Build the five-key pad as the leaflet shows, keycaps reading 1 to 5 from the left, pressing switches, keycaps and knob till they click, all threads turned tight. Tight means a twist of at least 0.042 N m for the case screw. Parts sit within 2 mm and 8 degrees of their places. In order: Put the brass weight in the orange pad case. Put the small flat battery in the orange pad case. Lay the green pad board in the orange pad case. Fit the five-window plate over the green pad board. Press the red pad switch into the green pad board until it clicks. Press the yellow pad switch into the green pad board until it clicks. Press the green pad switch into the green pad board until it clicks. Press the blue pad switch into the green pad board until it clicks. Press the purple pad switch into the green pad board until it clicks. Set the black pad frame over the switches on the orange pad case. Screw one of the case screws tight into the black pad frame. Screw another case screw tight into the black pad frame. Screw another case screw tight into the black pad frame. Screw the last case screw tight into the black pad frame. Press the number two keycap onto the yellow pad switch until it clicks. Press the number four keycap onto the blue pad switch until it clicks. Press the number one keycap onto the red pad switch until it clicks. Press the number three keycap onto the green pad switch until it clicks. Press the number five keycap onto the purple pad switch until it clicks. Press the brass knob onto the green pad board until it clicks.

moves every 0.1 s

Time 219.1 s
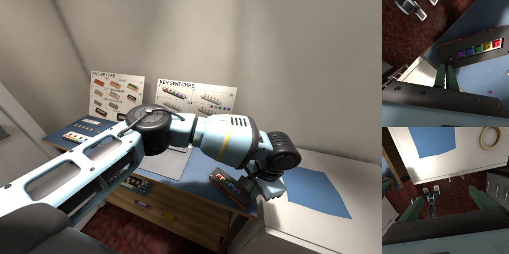C536 R614569269500600501595500467110e633517194 L553611303501600500483500599005e477546310

L500500500500520499500
hold
hold
L500499500500500500510
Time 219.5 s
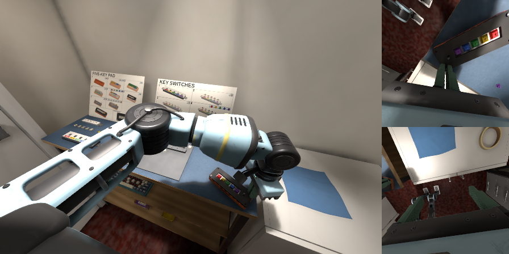C536 R614569269500600501595500467110e633517194 L553611303501600500494500600005e477545310

L500499500500500500507
hold
hold
L500501500500496500500
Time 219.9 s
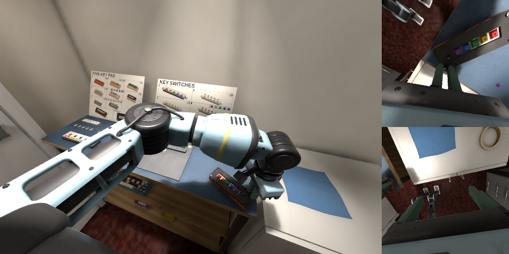C536 R614569269500600501595500467110e633517194 L553611303501600500493500600012e477545310

L500500500500477500500
L500500500500457500500e502497499
L500500500499448500500
L500500501499445500500
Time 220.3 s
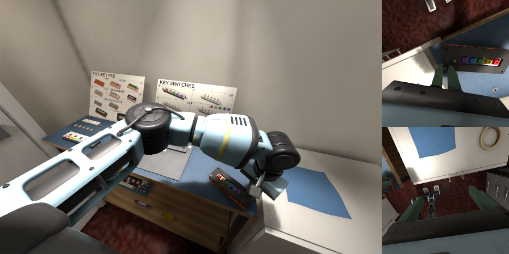C536 R614569269500600501595500467110e633517194 L553611304501600500435501576012e477545310

L500501501500445500500e500498500
L501500500500445500500
L501499499500446500500e502496499
L500499500500446500500
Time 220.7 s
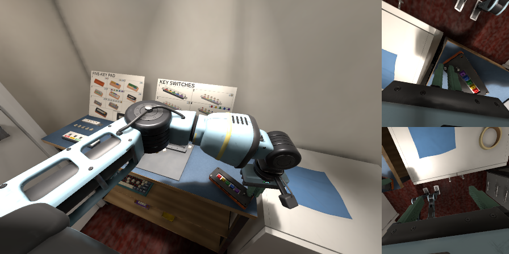C536 R614569269500600501595500467110e633517194 L553611304501600500400501503012e477544310

L500500500500447500500e502496499
L500501500499445500500
L500500500499445500500e502495499
L500500501500446500500
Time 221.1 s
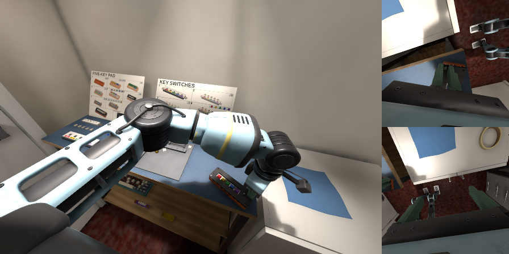C536 R614569269500600501595500467110e633517194 L553611304501600500431501428012e478542309

L500499500500446500500
L499500500500447500500e500497500
L499500500500446500500
L500500500499445500500e501495499
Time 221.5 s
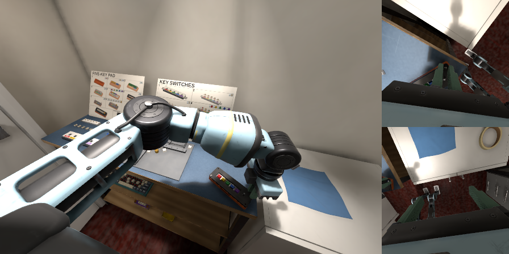C536 R614569269500600501595500467110e633517194 L553611304501600500506500400012e478541309

L501500500499446500500
L500500500500446500500
L499501500500446500500e501494499
L500500501500446500500
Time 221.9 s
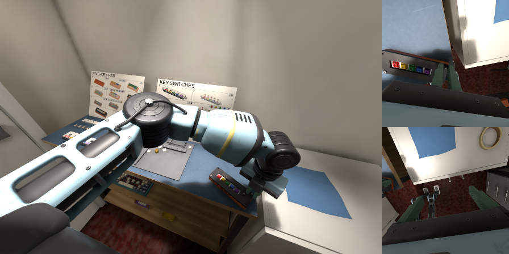C536 R614569269500600501595500467110e633517194 L553611304501600500577499436012e478539309

L500500500500446500500
L500500500500446500500e500495499
L500499500500446500500
L500500500500446500500e501493498
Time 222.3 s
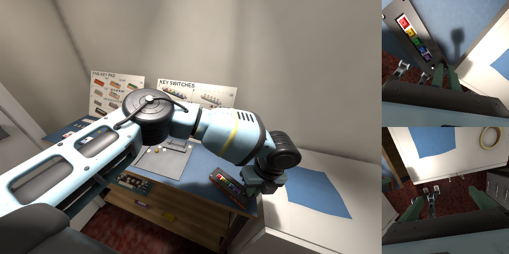C536 R614569269500600501595500467110e633517194 L553611304501600500599499514012e479537308

L500500500500446500500
L500500500500446500500e501490497
L500500500500446500500
L500500500500449500500
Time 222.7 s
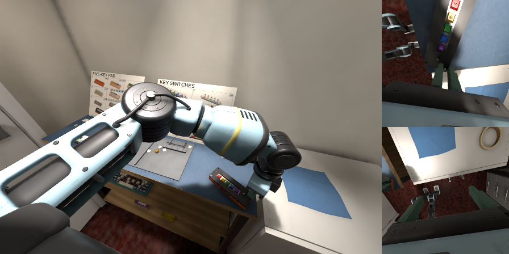C536 R614569269500600501595500467110e633517194 L553611304501600500558500582012e480534307

L500500500500469500500
L500500500500489500500
hold
hold
